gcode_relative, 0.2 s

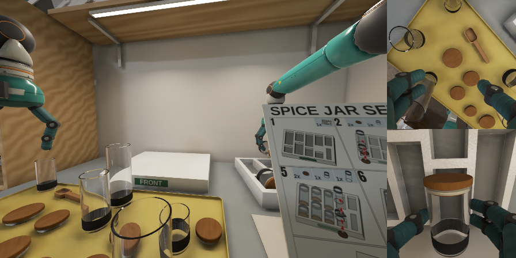R 679 -416 118, 8 1 -100, 20 98 2, 51, tips 0 -37 145, 12 31 146, -12 30 147. L 527 337 177, 0 2 -100, 40 -92 -2, 72, tips 0 45 146, 12 -44 147, -12 -44 147. Base. Camera 188 -13 237, 99 -14 -8, -14 -99 0

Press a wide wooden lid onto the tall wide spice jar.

T1 G91 G1 X-0.5 Y2.1 Z-14.3 A-1.3 B-5.9 C0.1 S36.7
T2 G91 G1 X2.4 Y0.7 Z-23.3 A-0.5 B0.1 C0.0 S72.3
